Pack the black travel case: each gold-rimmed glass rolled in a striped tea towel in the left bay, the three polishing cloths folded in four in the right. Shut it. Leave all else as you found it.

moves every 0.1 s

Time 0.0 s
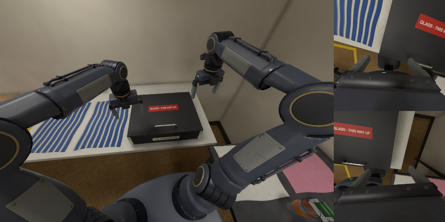C548 R546594360500600500595500530110e571541286 L454609341500600500595500530110e431539267 E482548

R500499499 L500499499
E509499
E533495
E566490
E600486
E626482
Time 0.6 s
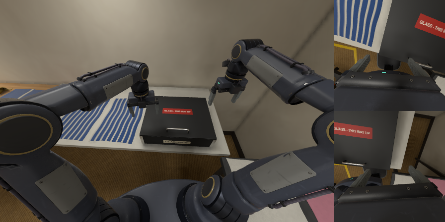C547 R566594351500600500599500515110e579541274 L472610347500600500599500515110e438540277 E491547

L499500499 E637480
E635480
E617483
E586488
E550493
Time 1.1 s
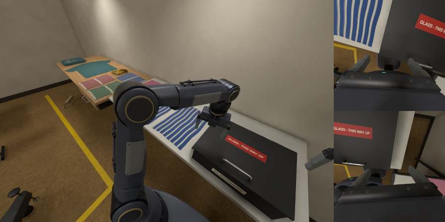C541 R628596276500600500584500446110e587543210 L555612335500600500584500446110e483542306 E533541

hold
hold
hold
hold
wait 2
E497500
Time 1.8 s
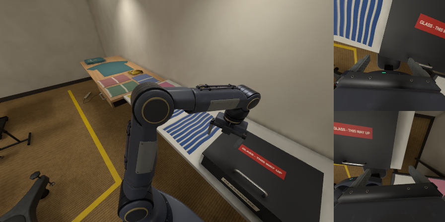C540 R631596266500600500579500439110e585543203 L563612330500600500579500439110e489542307 E537540

E485501
E464502
E437503
E409504
E384506
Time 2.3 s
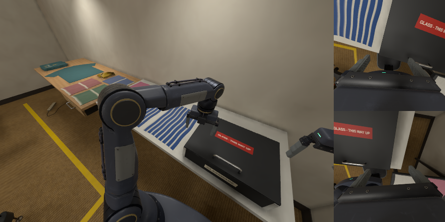C541 R620596294500600500591500458110e589543223 L540612342500600500591500458110e473542303 E524541

E362507
E345507
E332508
E326508
E325508
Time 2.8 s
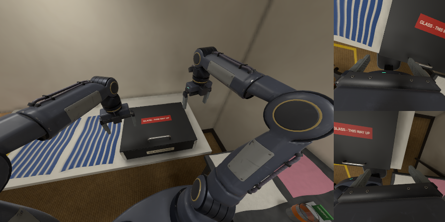C543 R536595363500600500593500538110e566542291 L446611337500600500593500538110e429541261 E477543

E330508
E343508
R500499498 E358507
E379506
E406504
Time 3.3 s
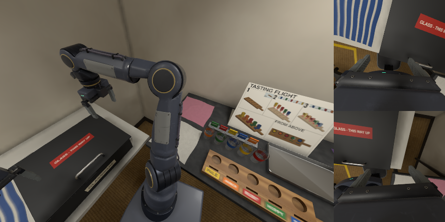C545 R427595347500600500535500594110e501542321 L385610264500600500535500594110e429540200 E430545

E434503
hold
hold
hold
hold
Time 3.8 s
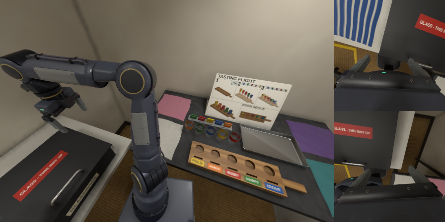C546 R403594328500600500513500599110e480541320 L381610237500600500513500599110e439540185 E417546

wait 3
L501498499
R501495499e500495500 L501494499e500495500
R501487499e500488500 L501488499e500488500
R501480499e499482501 L501481499e500482500
R501475499e499480501 L501475499e500479500
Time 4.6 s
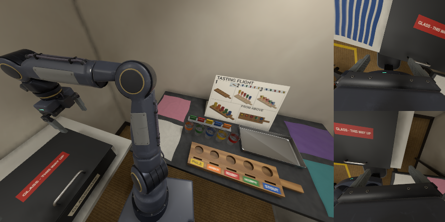C546 R403594328500600500513500599110e480540320 L381610237500600500513500599110e439539185 E417546

R501473499e499479501 L501473499e500478500
R501474499e499479500 L501474499e500478500
R501477499e499479500 L501477499e500479500
R501479499e500479501 L501479499e500479500
R501479499e500479501 L501480499e499479500
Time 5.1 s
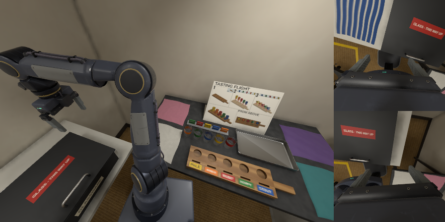C546 R403592328500600500513500599110e480541320 L381608237500600500513500599110e439540185 E417546

R501479499e499480500 L501480499e499480500
R501478499e499479500 L501478499e500479500
R501479499e500479501 L501479499e500479501
R501479499e500479501 L501479499e500479500
R501482499e500479500 L501483499e499479500
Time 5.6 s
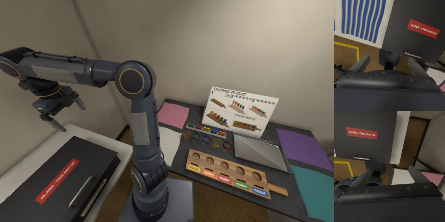C546 R403593328500600500513500599110e480542320 L381609237500600500513500599110e439540185 E417546

R501488499e500483500 L501489499e499483500
hold
hold
hold
hold
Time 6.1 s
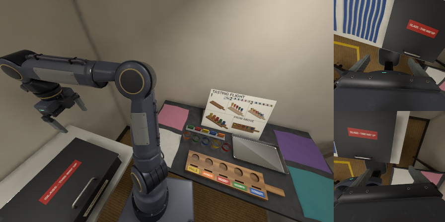C546 R403595328500600500513500599110e480541320 L381610237500600500513500599110e439540185 E417546

hold
B501502500
B505508500
B512517500
B520528500
R499499497 B527538500
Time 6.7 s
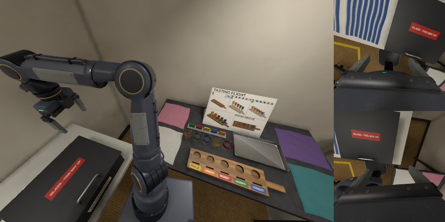C546 R402594327500600500513500599110e479541318 L380610236500600500513500599110e438540184 E417546

B531545499
B535550499
B536552500
B537553500
B536552500
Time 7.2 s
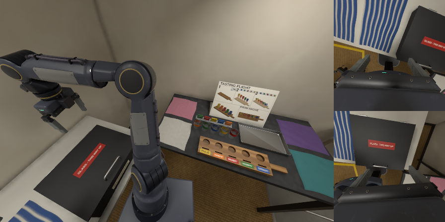C546 R402594328500600500513500599110e480542320 L381610237500600500513500599110e439540185 E417546

B534548500
B529542500
B524534499
B518525500
B510515500
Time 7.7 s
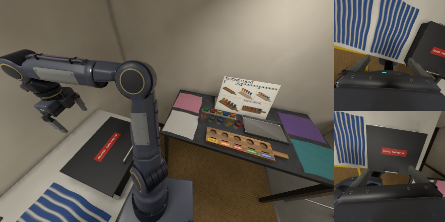C546 R403594328500600500513500599110e481541320 L381610237500600500513500599110e440540186 E417546

hold
hold
hold
hold
hold
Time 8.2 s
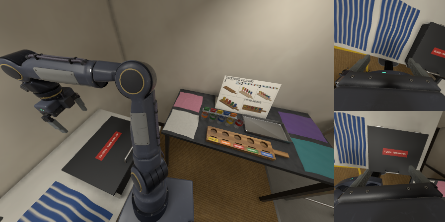C546 R403594328500600500513500599110e480541319 L381610237500600500513500599110e438540185 E417546

hold
hold
hold
hold
hold
E511500
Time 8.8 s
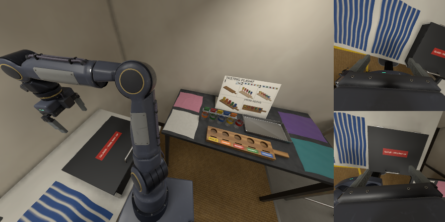C546 R403594328500600500513500599110e480541320 L381610237500600500513500599110e439540185 E417546

E533501
E563502
E595504
E623505
E644505
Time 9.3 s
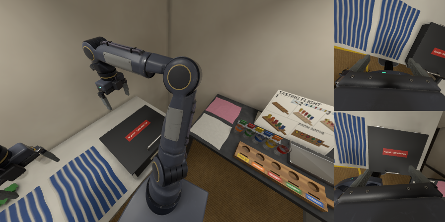C547 R451594359500600500552500585110e518541320 L394610285500600500552500585110e425540214 E441547

E657505
E660505
E653505
E637505
E613504
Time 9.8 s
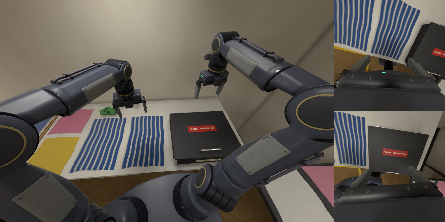C548 R558594355500600500598500521110e576541279 L465609345500600500598500521110e435539274 E487548

E580503
E547502
hold
hold
hold
